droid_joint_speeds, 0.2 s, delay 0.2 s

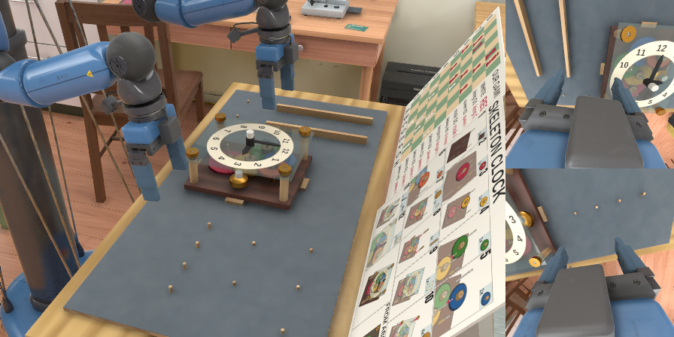R joints 4 -5 117 0 -103 -1, 426 -254 125, 17 -1 -99, -6 -100 0, 90. L joints -14 17 93 0 -105 5, 531 96 138, 9 0 -100, -14 -99 -1, 90. Torso joints 818. Base. Camera 822 -965 685, -26 79 -56, 95 31 0

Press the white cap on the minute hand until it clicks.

[0.00, 0.00, 0.00, 0.00, 0.00, 0.00, 0.04, 0.49, -0.09, 0.02, 0.07, 0.22, -0.19, 0.04, 0.000, 0.000, 0.000, 0.00]
